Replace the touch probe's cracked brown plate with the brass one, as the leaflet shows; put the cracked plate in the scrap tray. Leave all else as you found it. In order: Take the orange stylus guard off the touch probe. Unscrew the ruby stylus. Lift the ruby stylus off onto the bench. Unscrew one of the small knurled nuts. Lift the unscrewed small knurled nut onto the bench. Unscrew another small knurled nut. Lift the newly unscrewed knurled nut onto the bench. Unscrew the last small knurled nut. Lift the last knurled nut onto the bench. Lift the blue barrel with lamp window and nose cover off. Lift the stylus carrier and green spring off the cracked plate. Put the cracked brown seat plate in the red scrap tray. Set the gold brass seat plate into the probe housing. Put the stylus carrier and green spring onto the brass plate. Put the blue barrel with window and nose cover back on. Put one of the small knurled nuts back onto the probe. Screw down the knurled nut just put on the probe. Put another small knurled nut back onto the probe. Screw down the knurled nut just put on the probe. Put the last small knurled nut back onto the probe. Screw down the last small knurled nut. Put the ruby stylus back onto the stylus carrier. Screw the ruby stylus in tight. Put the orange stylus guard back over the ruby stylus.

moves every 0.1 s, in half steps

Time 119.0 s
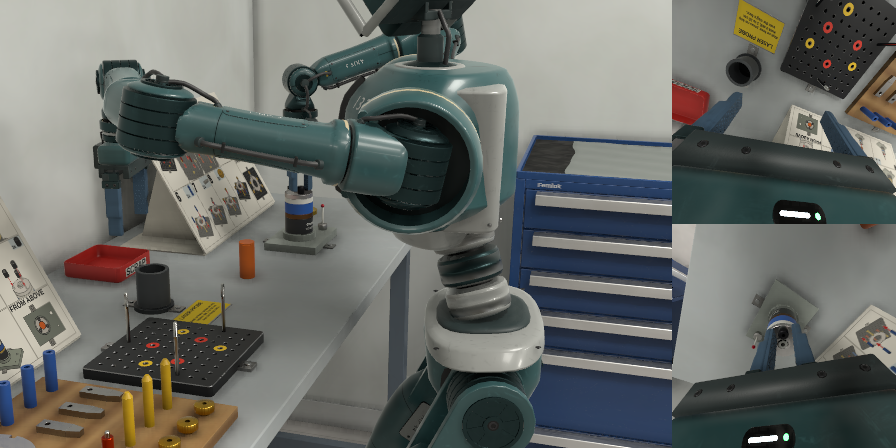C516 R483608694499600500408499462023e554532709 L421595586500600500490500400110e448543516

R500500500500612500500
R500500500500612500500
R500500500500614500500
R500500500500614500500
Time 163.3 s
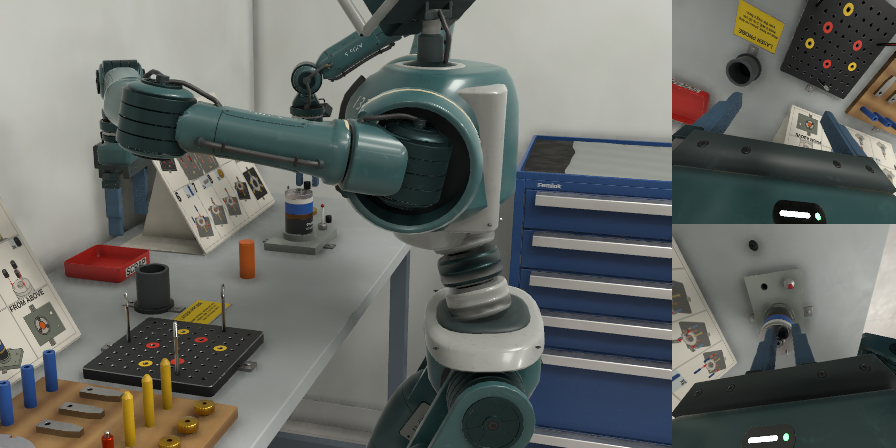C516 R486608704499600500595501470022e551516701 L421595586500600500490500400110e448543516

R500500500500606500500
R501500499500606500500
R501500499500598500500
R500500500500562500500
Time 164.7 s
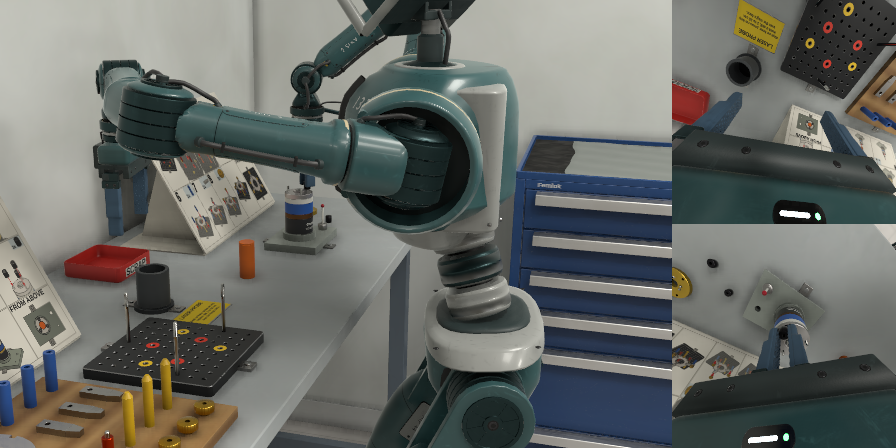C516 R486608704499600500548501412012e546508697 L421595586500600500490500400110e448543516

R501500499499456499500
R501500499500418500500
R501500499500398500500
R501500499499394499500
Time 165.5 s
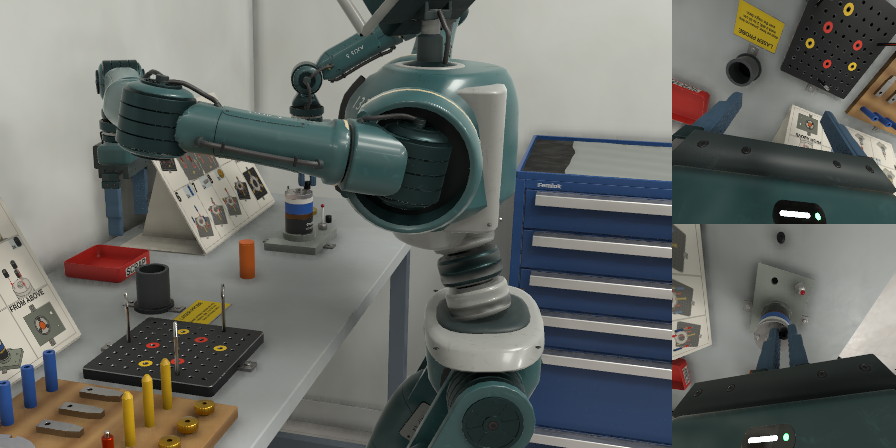C516 R486608704499600500596501529012e553518702 L421595586500600500490500400110e448543516

R501498499499394499500
R501498499499394499500
R501498499500396500500
R501498499500394500500
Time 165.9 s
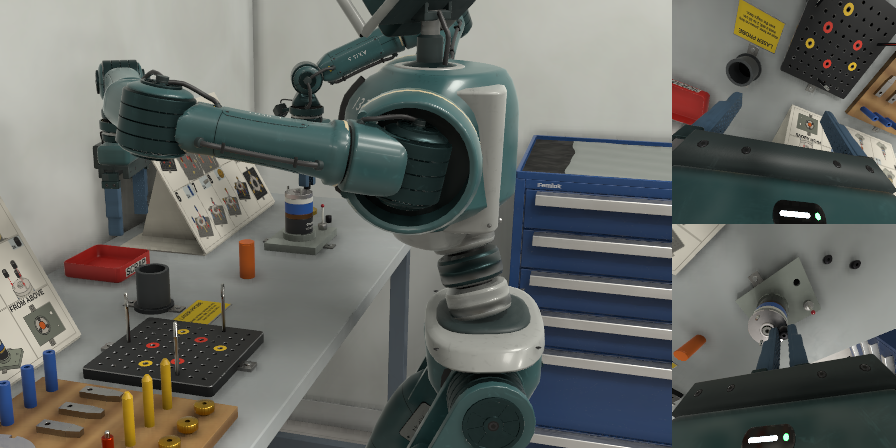C516 R486608704499600500549500587012e555524705 L421595586500600500490500400110e448543516

R501498499499394499500
R501498499499394499500
R501498499500396500500
R501498499500396500500
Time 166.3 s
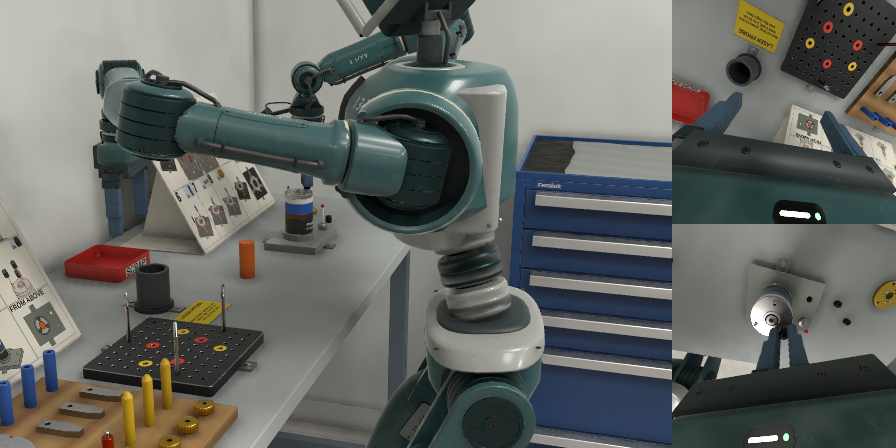C516 R486608704499600500474500597012e557527706 L421595586500600500490500400110e448543516

R501498499499394499500
R501498499499394499500
R500498500499394499500
R500498500500394500500
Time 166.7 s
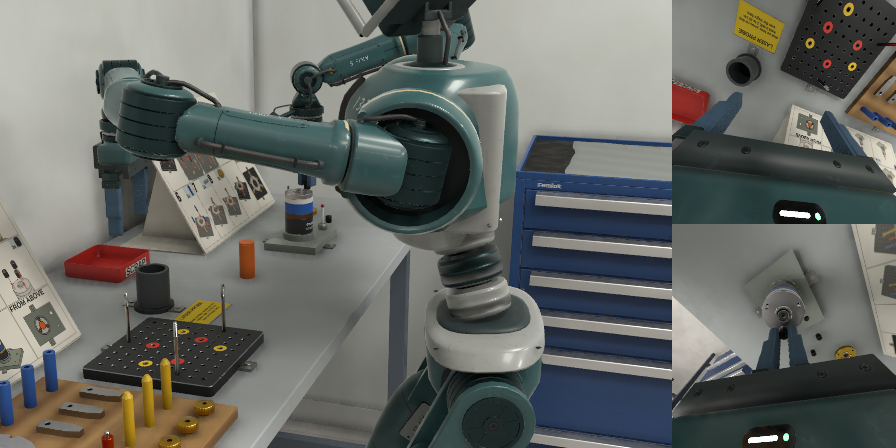C516 R486608704499600500414499550012e558530707 L421595586500600500490500400110e448543516

R500498500500396500500
R500498500500396500500
R500498500500394500500
R500496500500394500500
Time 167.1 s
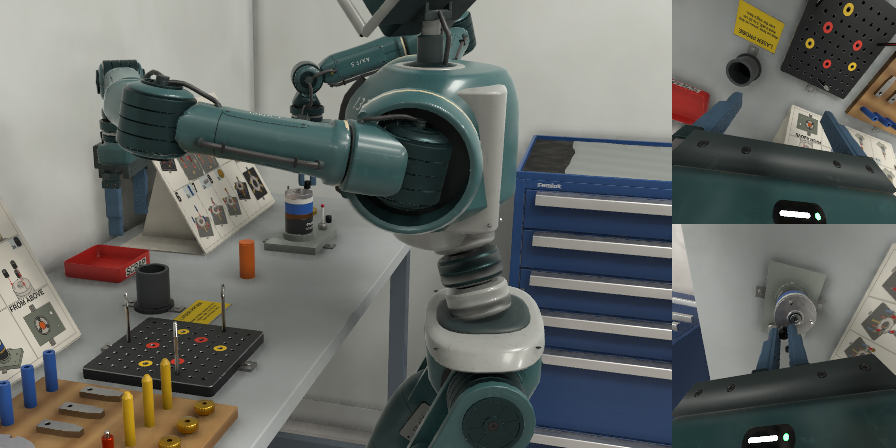C516 R486608704499600500403499476012e558532707 L421595586500600500490500400110e448543516

R500498500499394499500
R500498500499396499500e503518506
R500498500500394500500
R500498500500402500500
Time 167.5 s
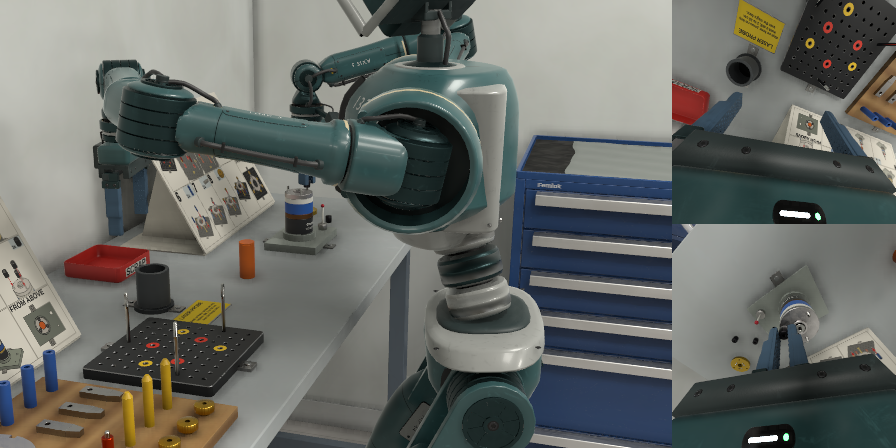C516 R486608704499600499447499415012e559535708 L421595586500600500490500400110e448543516

R501498499500438500500
R500498500500476500500
hold
hold
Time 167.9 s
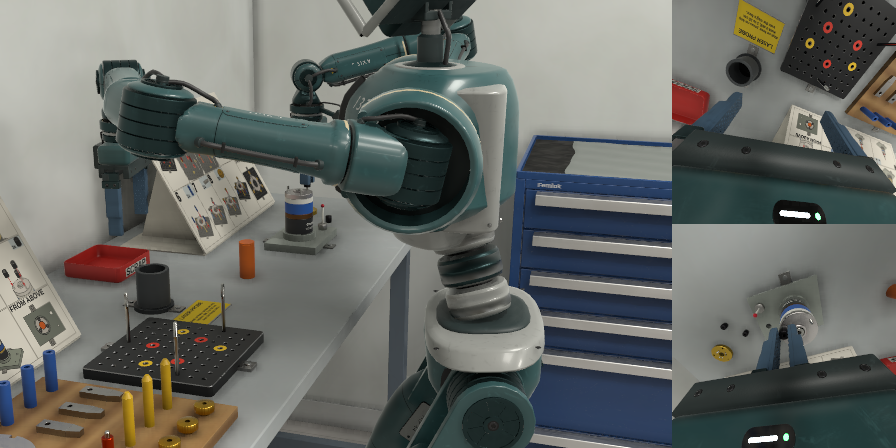C516 R486607703499600499464499407012e559535708 L421595586500600500490500400110e448543516

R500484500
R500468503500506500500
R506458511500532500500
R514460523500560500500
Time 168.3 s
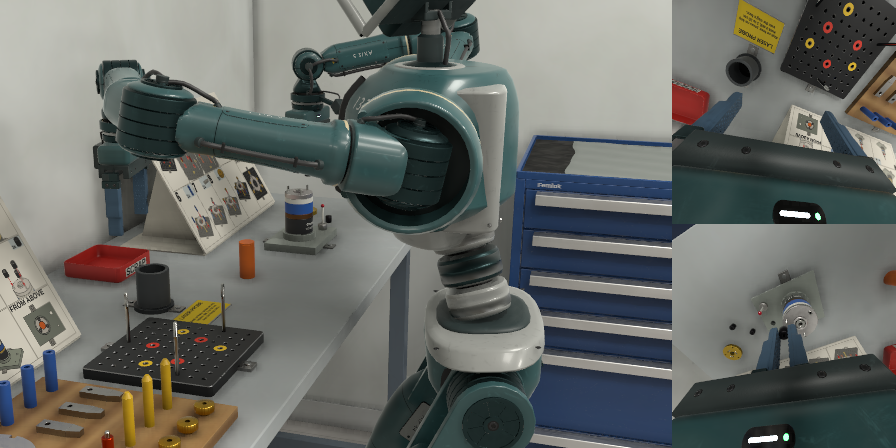C516 R487601705499600499450499414012e561534707 L421595586500600500490500400110e448543516

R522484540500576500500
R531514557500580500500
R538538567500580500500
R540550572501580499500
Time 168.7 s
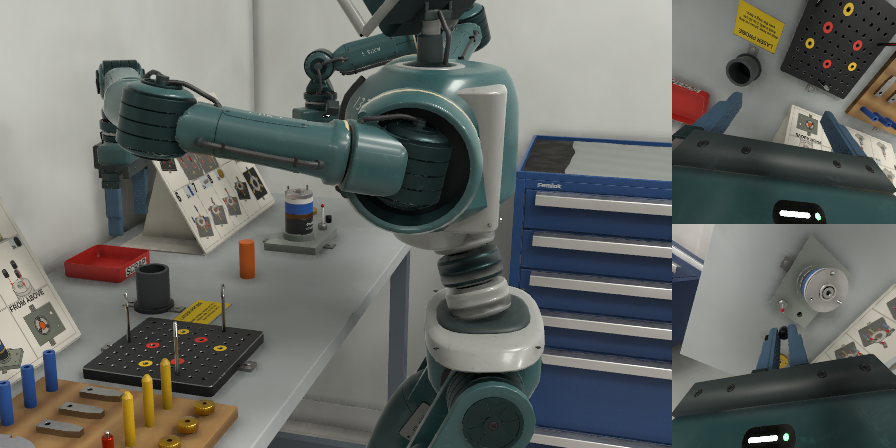C516 R494604717499600499410498456012e565529704 L421595586500600500490500400110e448543516

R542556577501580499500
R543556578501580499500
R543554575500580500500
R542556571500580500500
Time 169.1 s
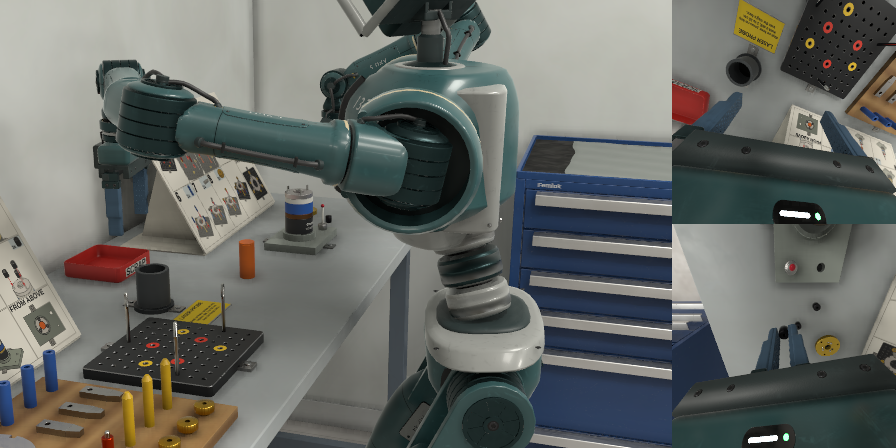C516 R503616734499600499401499514013e564529704 L421595586500600500490500400110e448543516

R538564567501580499500
R532572558501578499500
R521574538503574500500
R511568520503564500500
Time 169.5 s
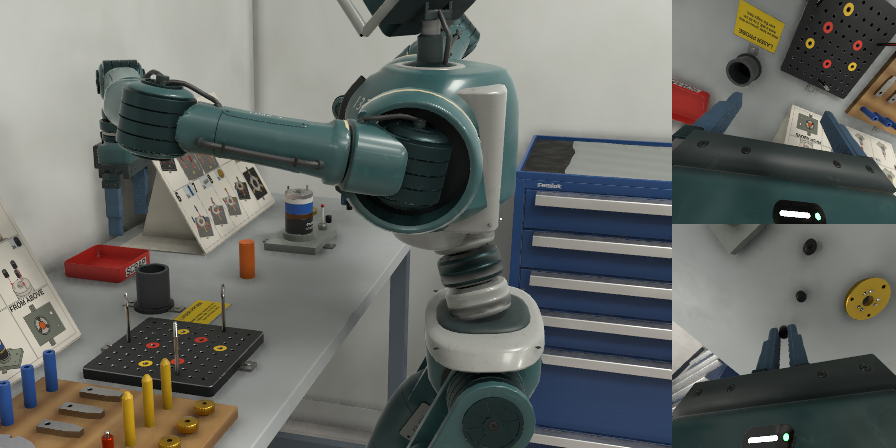C516 R509631744499600500424500565012e559533707 L421595586500600500490500400110e448543516

R504550507501538499500
R501534501500514500500
R500516500
R499508499500500500510
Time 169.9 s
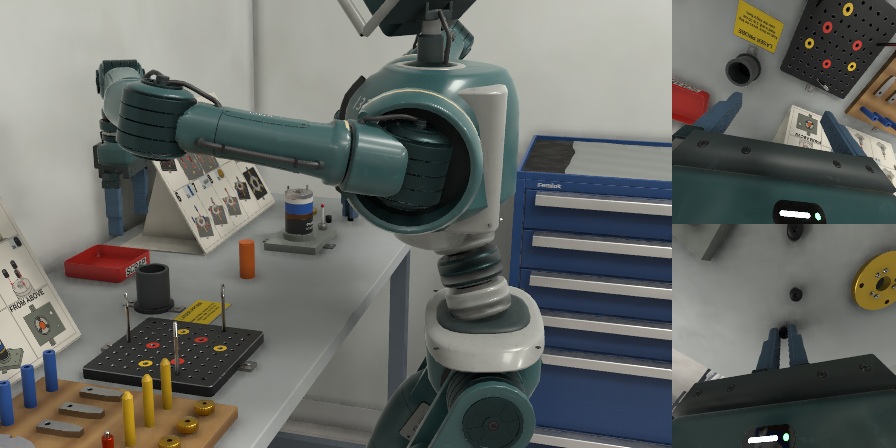C516 R509636745499600500432499574012e556536709 L421595586500600500490500400110e448543516

hold
hold
hold
hold
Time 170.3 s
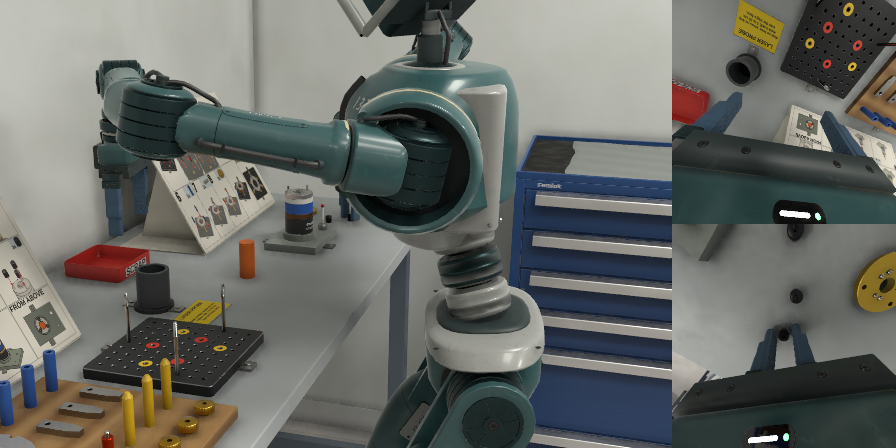C516 R509638745499600500432500574023e556536710 L421595586500600500490500400110e448543516

hold
hold
R500482500e513498496
R499460499e518486490
R494436489500508500500
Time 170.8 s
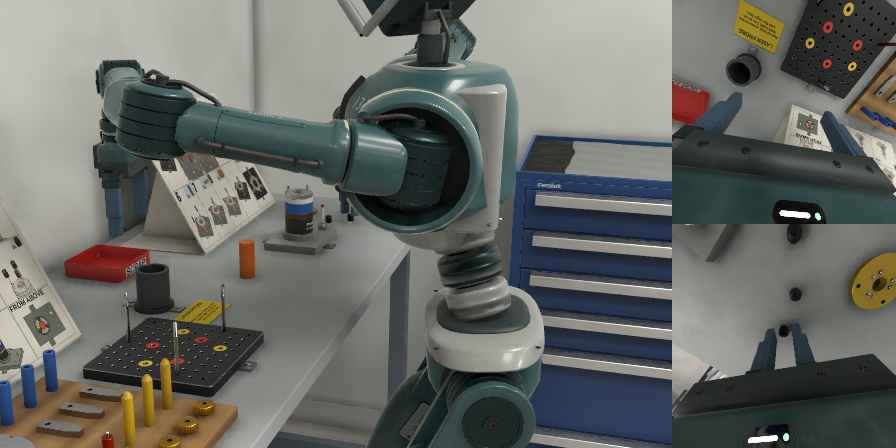C516 R509634745499600500432500573023e558535709 L421595586500600500490500400110e448543516

R487422476500516500500
R473422456500518500500
R461430437500518500540
R454438425500520500540
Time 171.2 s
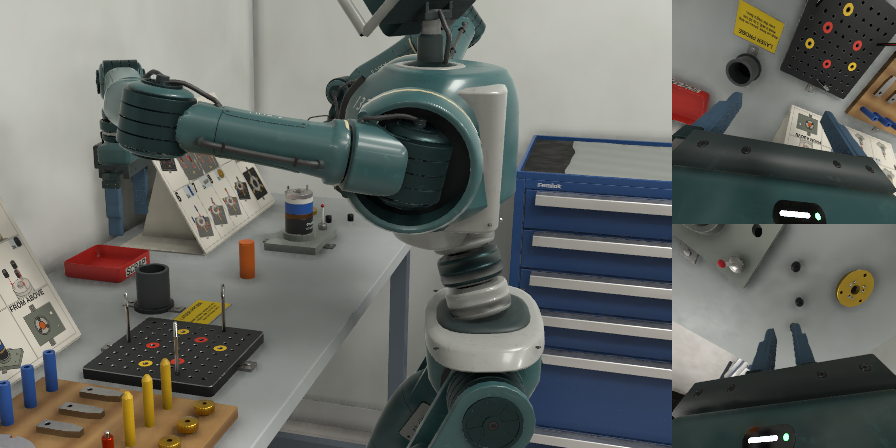C516 R504618736499600500441499581024e561527704 L421595586500600500490500400110e448543516

R453444420500520500540
R451446419500520500537
R453446420500520500500
R453446420499520501500
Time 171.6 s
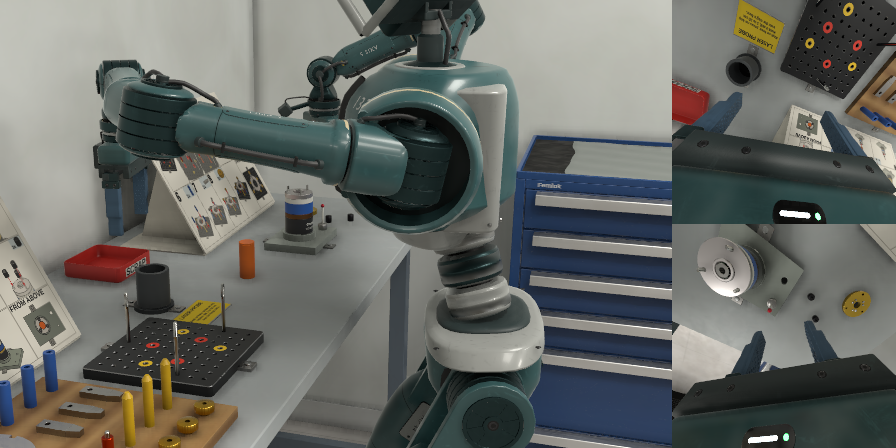C516 R494606719499600501454499589060e560521702 L421595586500600500490500400110e448543516

R453450420499520501500
R455464426499520501500
R461484435499520501500
R472518455499518501500
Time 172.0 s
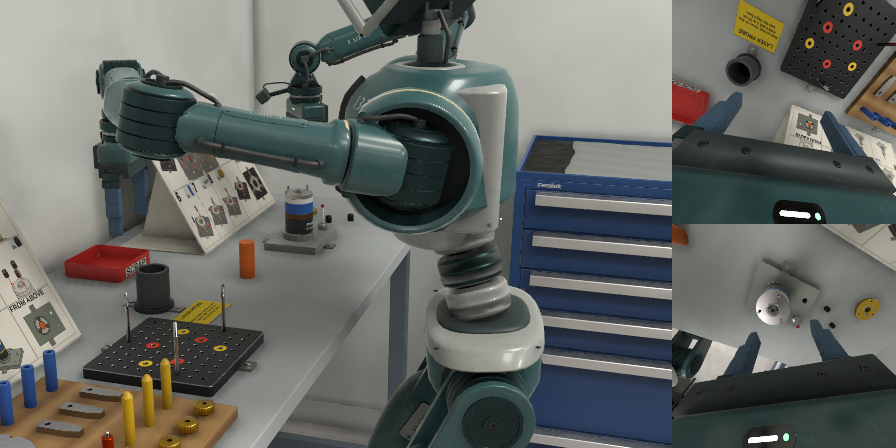C516 R484598703499600500467499595070e556519702 L421595586500600500490500400110e448543516

R483546474499518499500
R493560490499512499500
R499562496499506501500
R501560499
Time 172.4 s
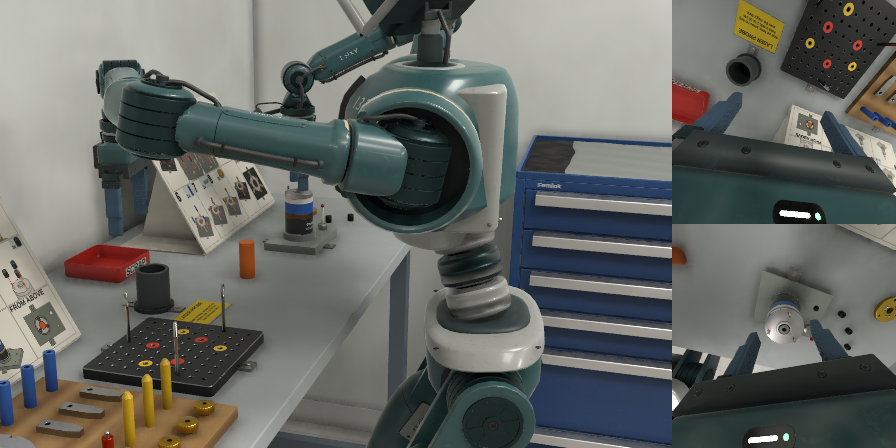C516 R482609700500600499476500597070e550523706 L421595586500600500490500400110e448543516

R500556500
R500548500
R500536500
R500518500
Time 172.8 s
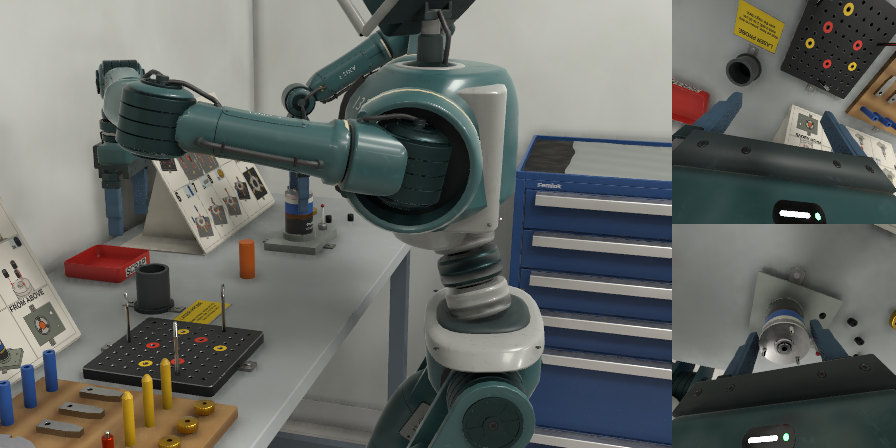C516 R482619700499600499476500597070e547527708 L421595586500600500490500400110e448543516

R500506500
hold
hold
R500500500500500500460
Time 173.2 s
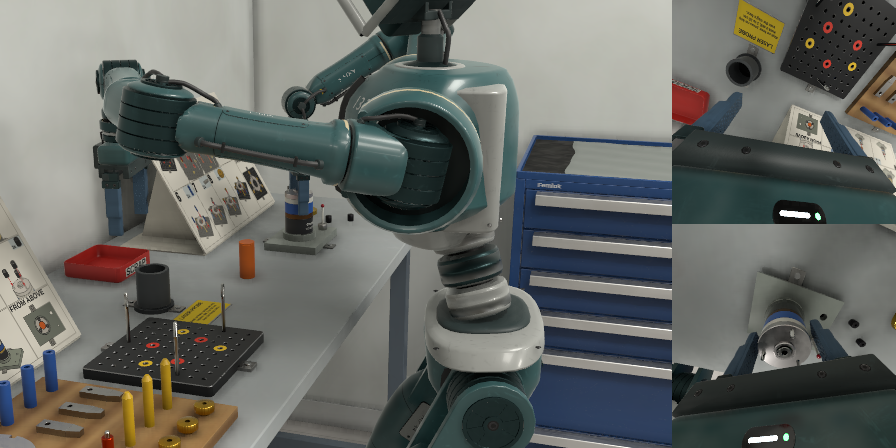C516 R482620700499600499476500597070e547528709 L421595586500600500490500400110e448543516

R500500500500500500460
R500500500500500500460
R500500500500500500460
R500500500500500500490
R500500500500500500490
R500500500500500500490
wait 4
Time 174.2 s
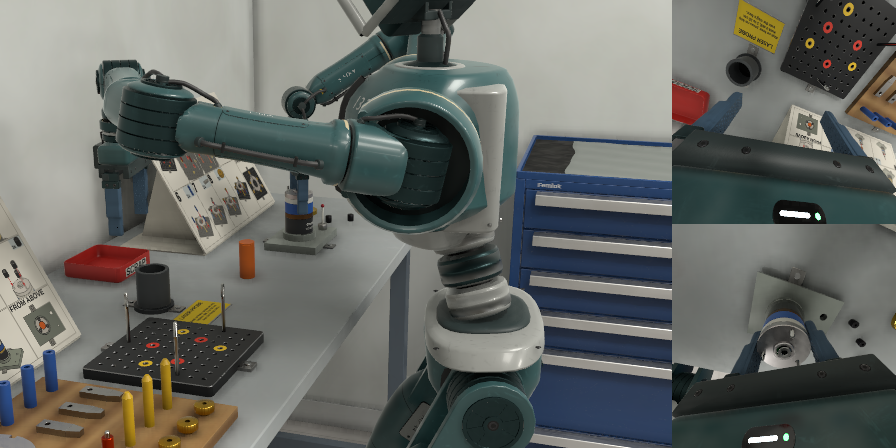C516 R482620700499600499476500597057e547528709 L421595586500600500490500400110e448543516

R500482500
R500462500
R500446500
R500440500
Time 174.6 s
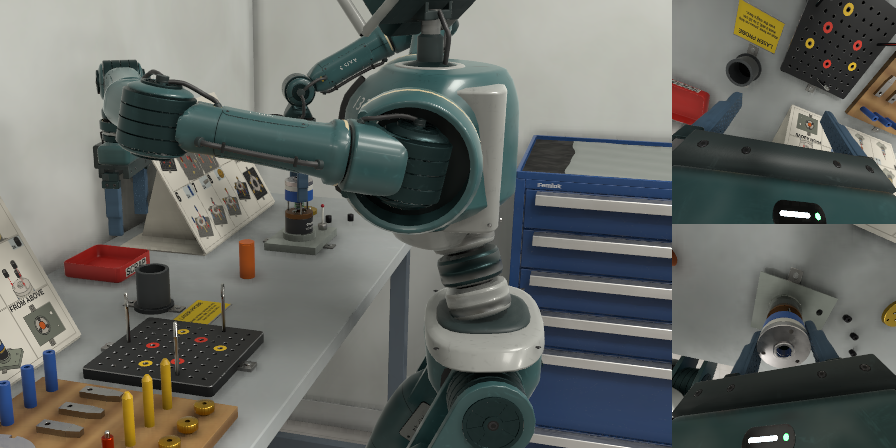C516 R482612700499600500476500597057e549525707 L421595586500600500490500400110e448543516

R500434500
R500432500500496500500
R500424500501490499500
R499420499501484499500
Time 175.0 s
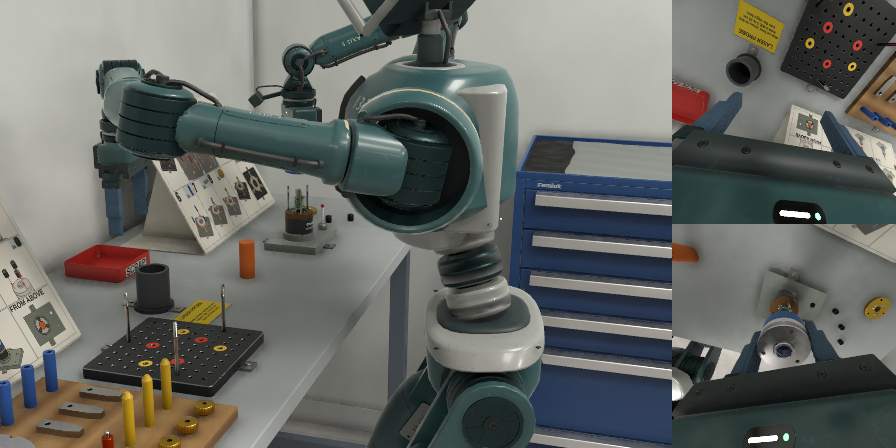C516 R482597699499600500471500596057e553520703 L421595586500600500490500400110e448543516

R492438489500482500500
R486472477500482500500
R478516460500484500500
R471550447500484500500
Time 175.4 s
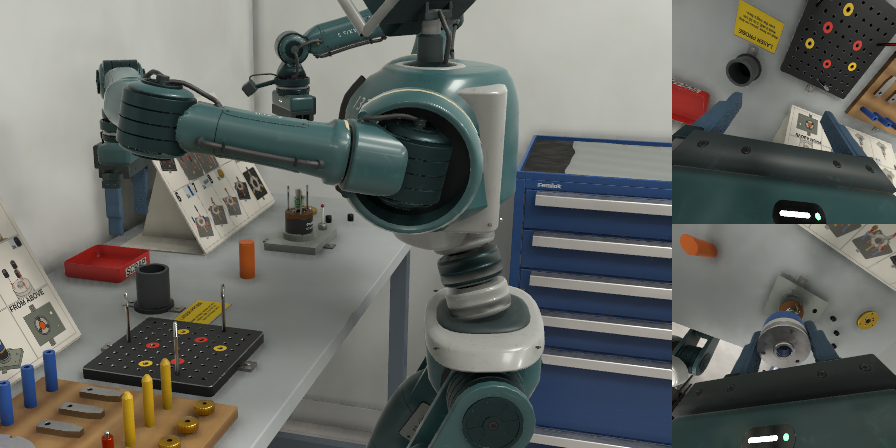C516 R479594693499600500459499591057e552520703 L421595586500600500490500400110e448543516

R467572440499482501500
R465580439499482501500e430544529
R468576442499484501500e432552528
R469568446499486501500e432544519
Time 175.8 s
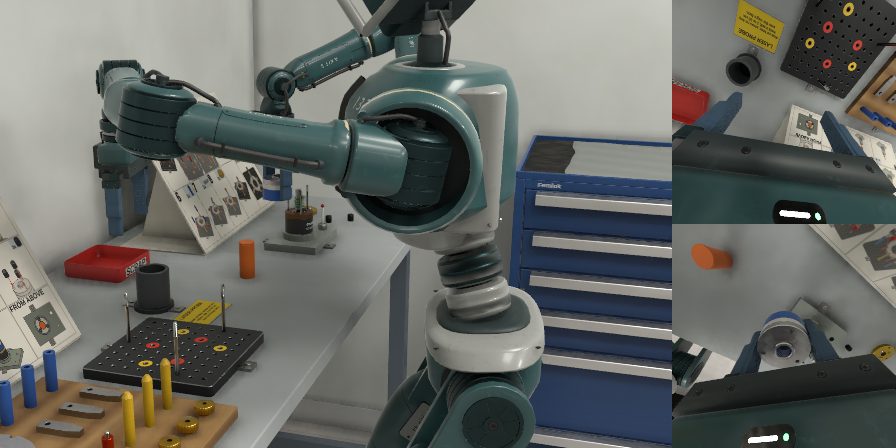C516 R472610681500600500448500585057e538529710 L421595586500600500490500400110e448543516

R471568450500488503500e418504496
R471578453501486501500e398472477
R473584456500484500500e394482472
R480584469499482501500
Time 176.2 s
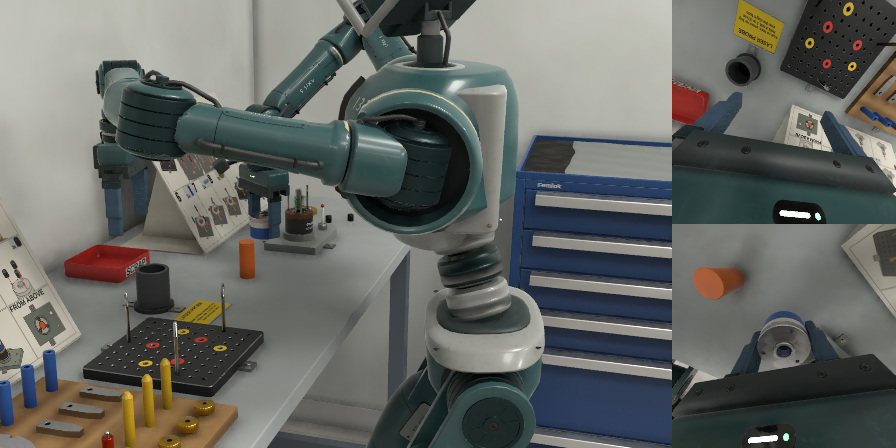C516 R466627671500600500439500579057e517527707 L421595586500600500490500400110e448543516

R490576482499486501500
R496554493499492501500
R497532497
R500514500
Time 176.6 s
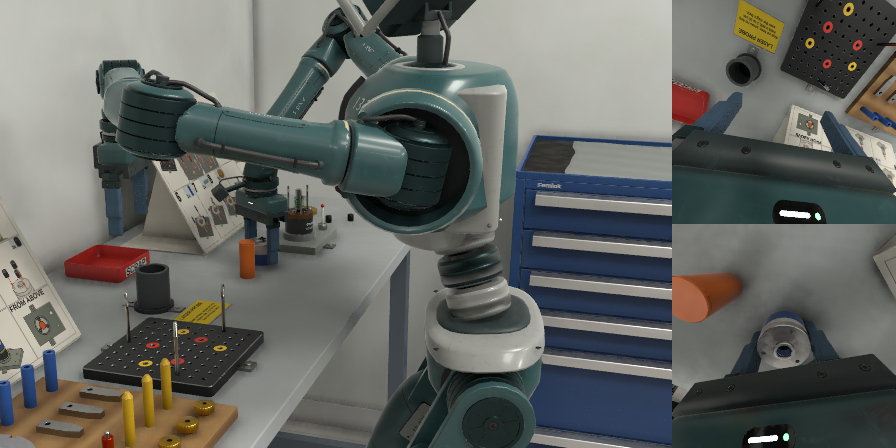C516 R465638669500600500435500576057e507531705 L421595586500600500490500400110e448543516

R500504500501500501513
R500500500
R500500500500500500500
hold
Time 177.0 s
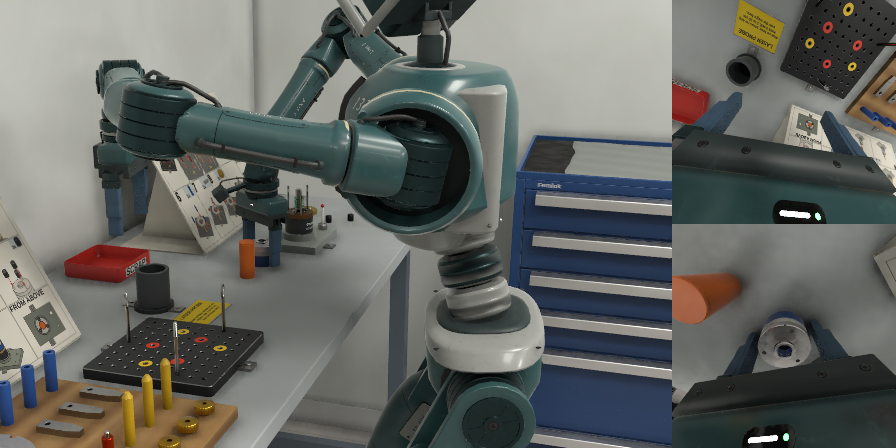C516 R465638669499600500435500576070e507531705 L421595586500600500490500400110e448543516

hold
hold
R500482500
R500462500
R500446500
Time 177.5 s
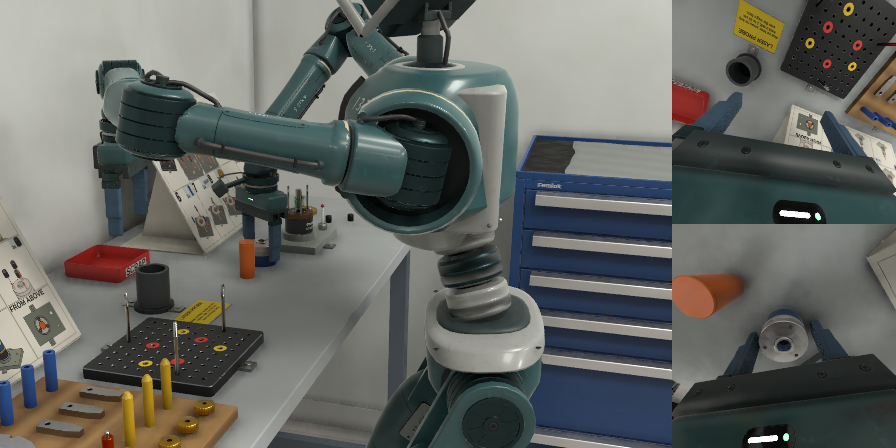C516 R465634669499600500435499576070e509530705 L421595586500600500490500400110e448543516

R501440501
R503432503500506500500
R507426510500514500500
R517422531501520499500
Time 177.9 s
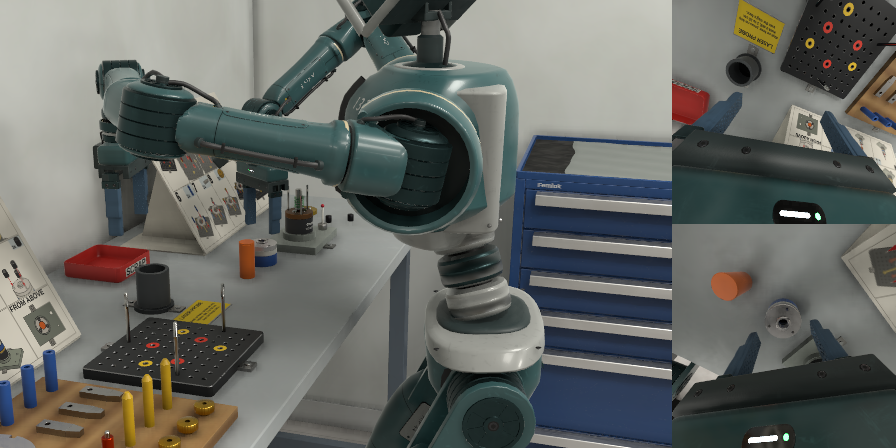C516 R466620670498600500439499579070e520526707 L421595586500600500490500400110e448543516

R526422550500522497460
R536432563499522499460e593484501
R542442571499524499460e588466487
R545448580501526499460e586474482
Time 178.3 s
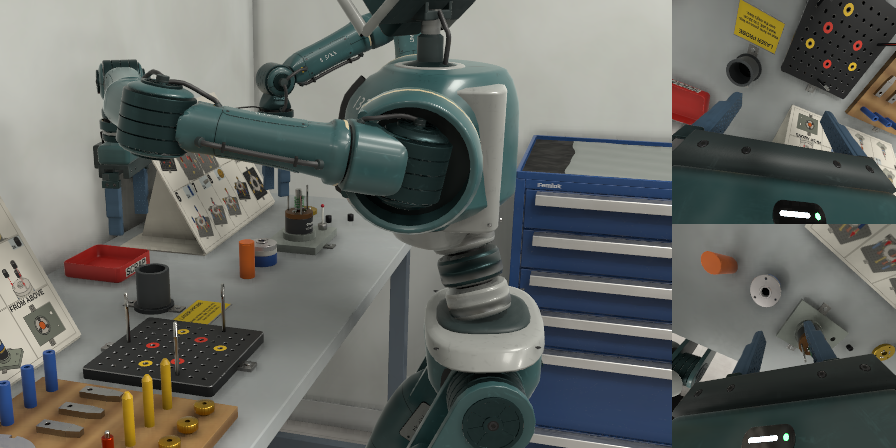C516 R473605683499600499453500588050e539523707 L421595586500600500490500400110e448543516

R546454584501524499500
R542476574501524499500
R531504557501526499500
R518536536501522499500
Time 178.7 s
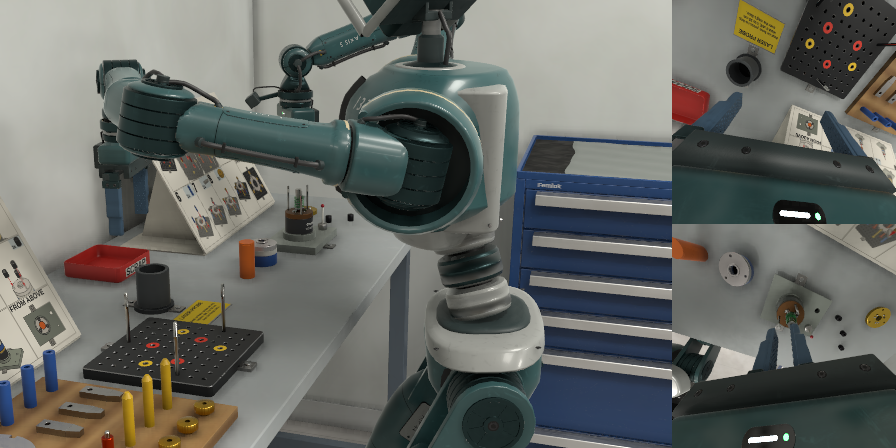C516 R481600697498600499470500595019e552520703 L421595586500600500490500400110e448543516

R508558517501516499500
R503560506501510499500
R501546501
R500526500
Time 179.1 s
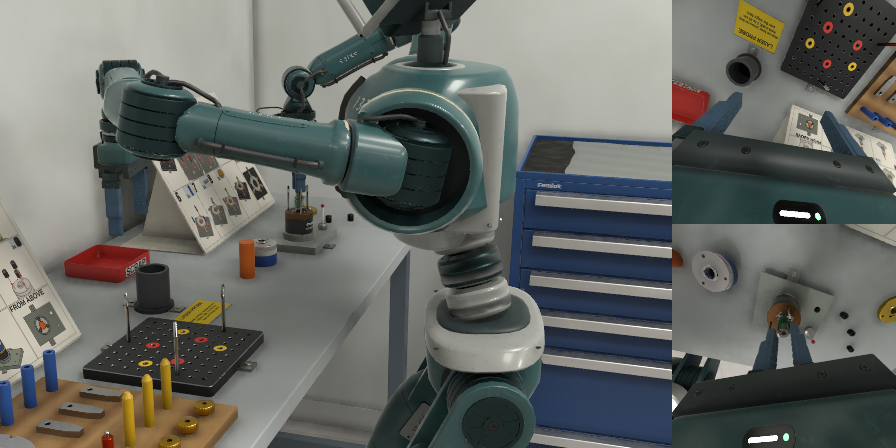C516 R482611700499600500477500597019e549522705 L421595586500600500490500400110e448543516

hold
hold
R500500500500500500481
hold
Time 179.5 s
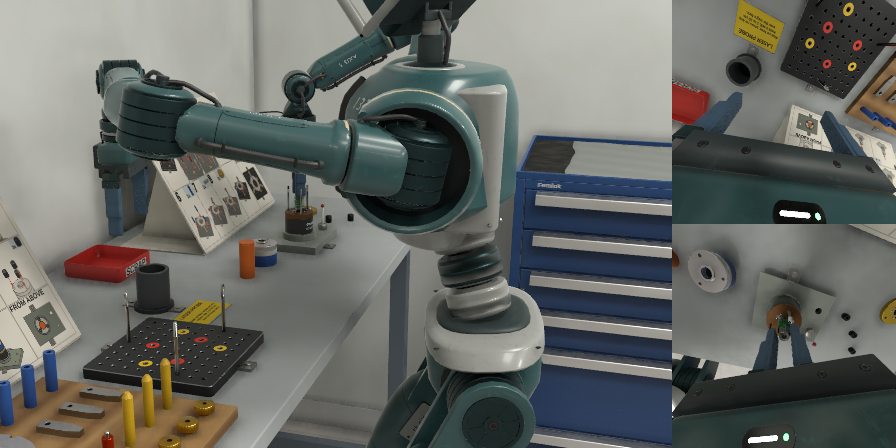C516 R482612700499600500477500597014e549523706 L421595586500600500490500400110e448543516

hold
hold
hold
hold
R500484500
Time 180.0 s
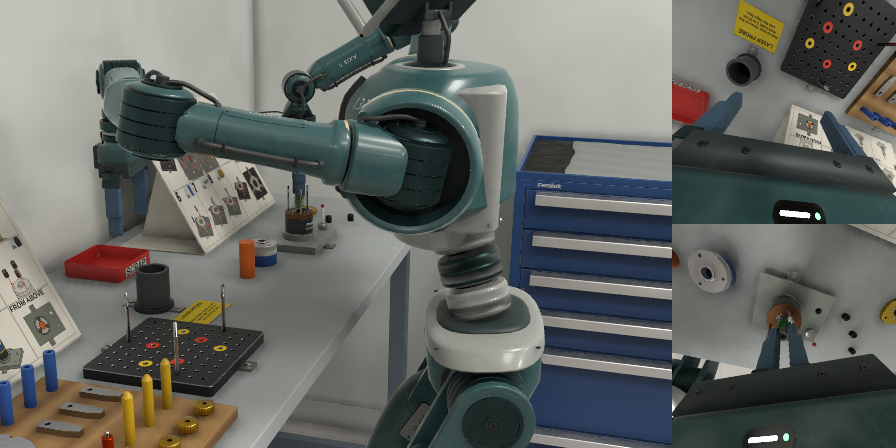C516 R482612700499600500477500597013e549523706 L421595586500600500490500400110e448543516

R500466500
R500450500
R500444500
R500442500
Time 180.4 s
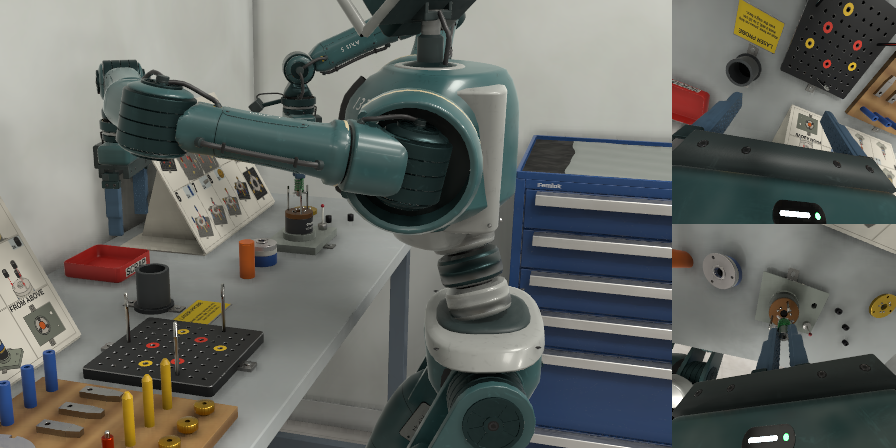C516 R482602700499600500477500597013e552520703 L421595586500600500490500400110e448543516

R500442500
R500434500
R500424500
R501426501
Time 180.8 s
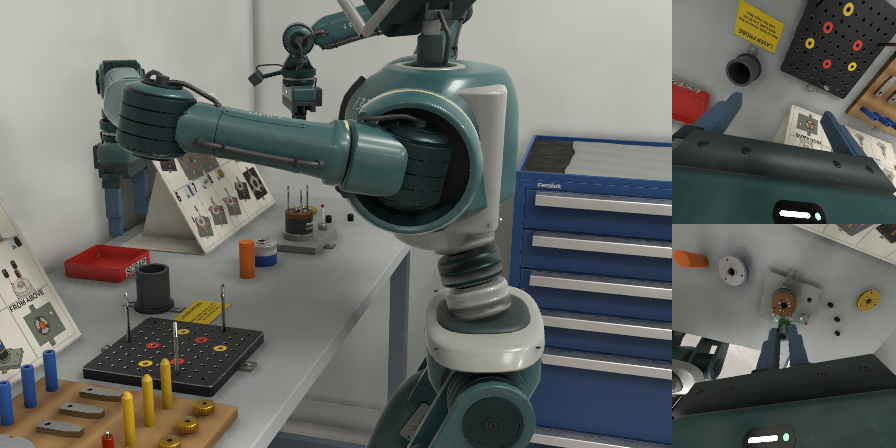C516 R482587700499600500477500597013e555516700 L421595586500600500490500400110e448543516

R501438504
R500468511
R498502518
R501542527
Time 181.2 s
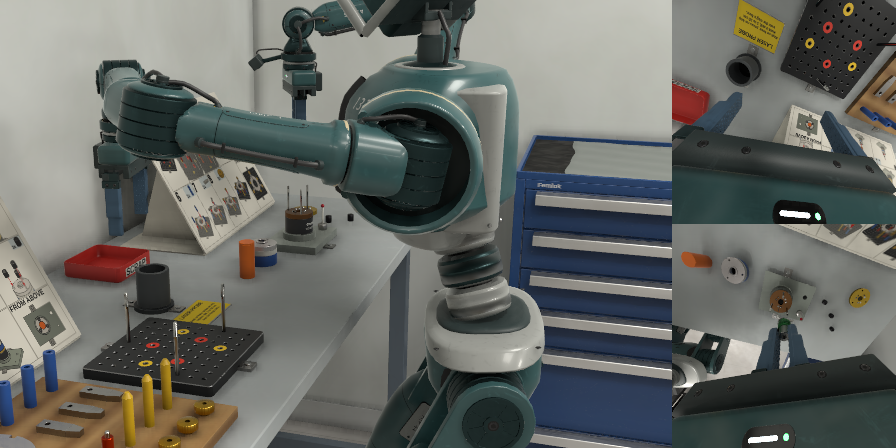C516 R482583702499600500477500597013e557515699 L421595586500600500490500400110e448543516

R500568534
R500584540
R500592540
R500596540
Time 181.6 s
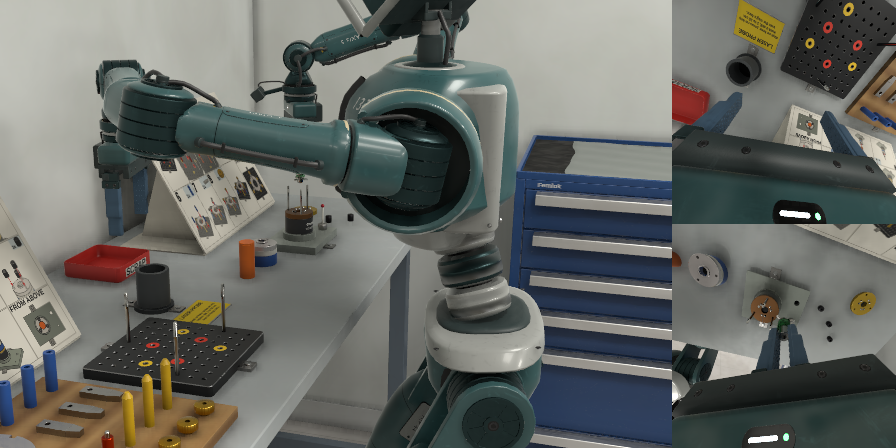C516 R482601711499600499477500597013e554521703 L421595586500600500490500400110e448543516

R500596537
R500592531
R501586524
R501566513
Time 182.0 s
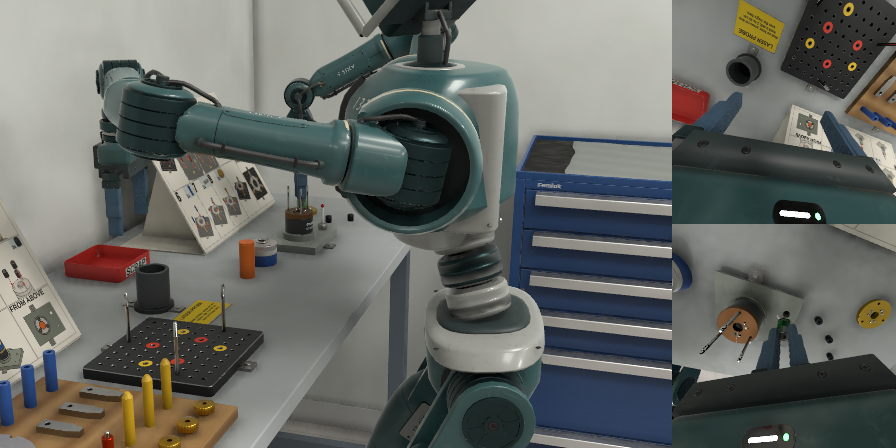C516 R482620717499600500477500597013e549529709 L421595586500600500490500400110e448543516

R500544506
R499522501
hold
hold
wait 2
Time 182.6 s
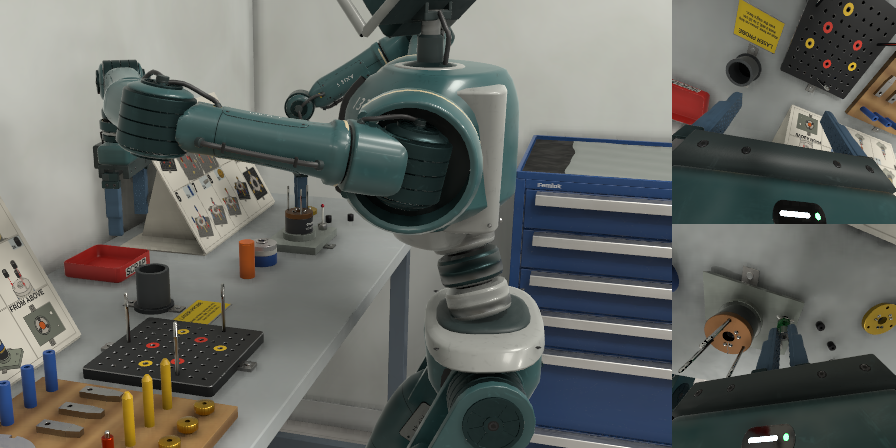C516 R482624717499600500477500597013e547532710 L421595586500600500490500400110e448543516

R501500499
R501504499
R500508500
R500510500
R500512500
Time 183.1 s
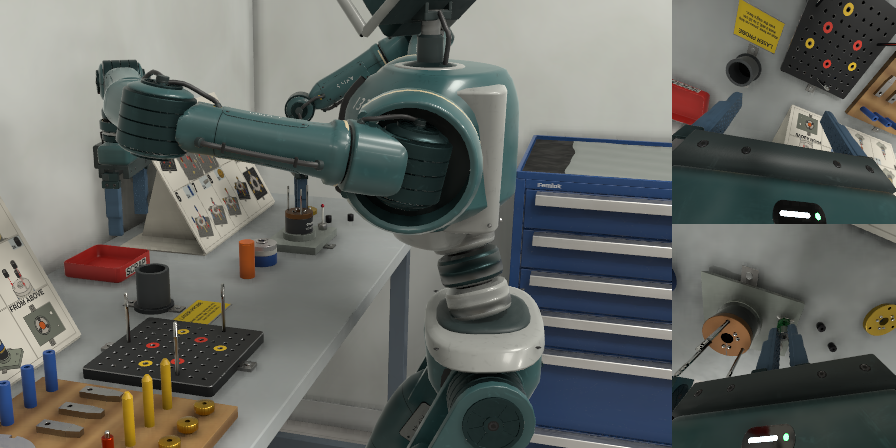C516 R482625717499600500477500597013e547533710 L421595586500600500490500400110e448543516

R501512499499500499500
hold
R500500500500500500500
R501500499
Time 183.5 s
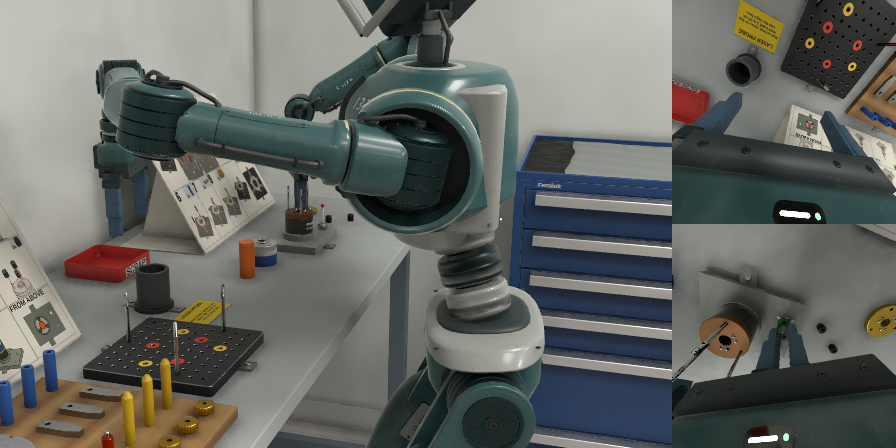C516 R482626717499600500477500597013e547533711 L421595586500600500490500400110e448543516

hold
hold
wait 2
R501500499499500499510
R501500499499500499509
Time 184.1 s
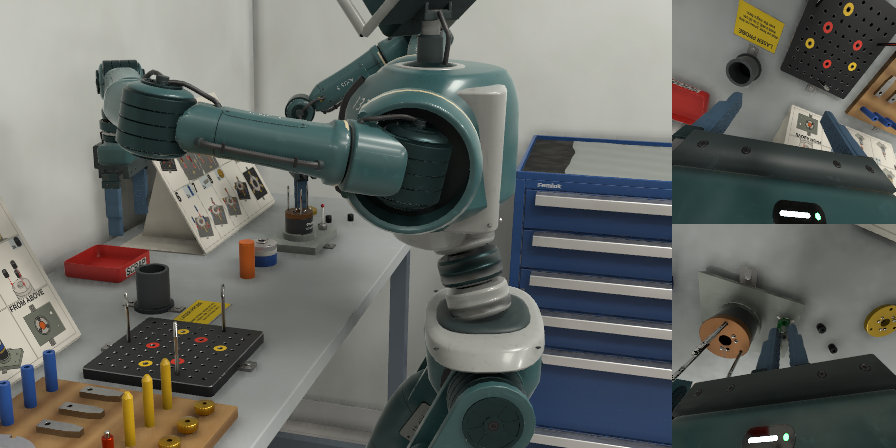C516 R482626717499600500477500597016e547533710 L421595586500600500490500400110e448543516

hold
hold
R500494500
R500478500
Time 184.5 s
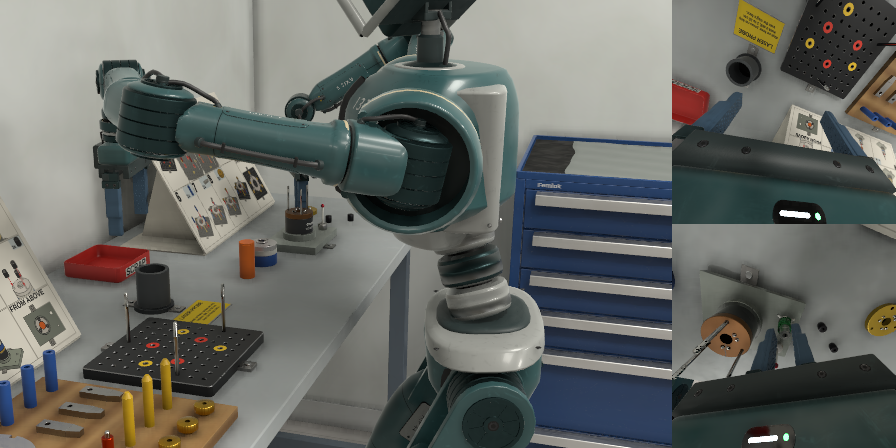C516 R482626717499600500477500597022e547533710 L421595586500600500490500400110e448543516

R499462501
R499450501
R500442500
R500440500
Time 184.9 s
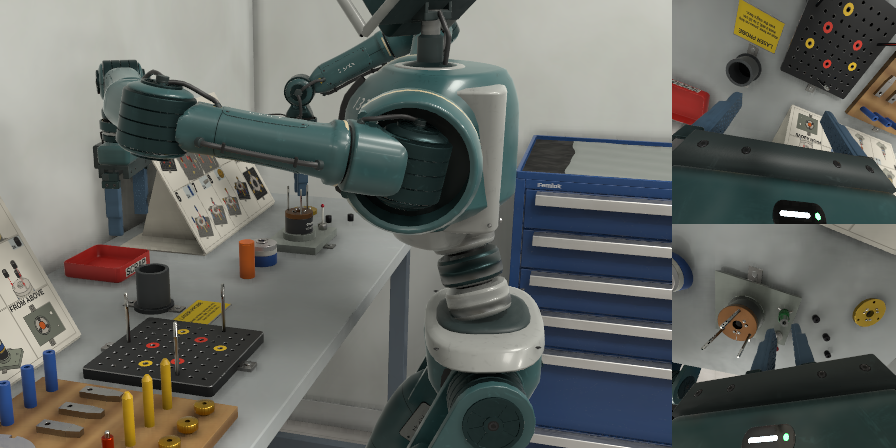C516 R482615717499600500477500597022e549528708 L421595586500600500490500400110e448543516

R500442500
R500442497500498500500
R501446490499494499500
R500456477500490500500
